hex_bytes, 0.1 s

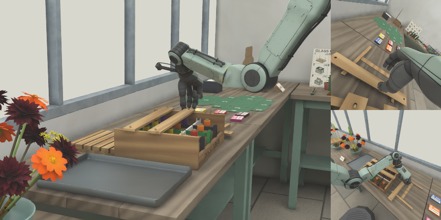R 99 355 1855, 2 100 3, 45 -4 89, 54, tips 20 19 148, 31 92 150, 8 93 150, -13 48 80. Base. Camera 467, 0 20 98, 100 -1 0

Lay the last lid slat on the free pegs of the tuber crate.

801804807800800800863800800800800800800800800800800800800800800800
